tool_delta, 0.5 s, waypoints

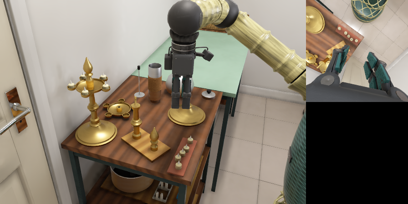R 82 425 700, 1 100 0, -6 0 -100, 54. Camera 727, 0 53 85, 100 0 0

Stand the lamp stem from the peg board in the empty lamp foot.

R371350540501500479499
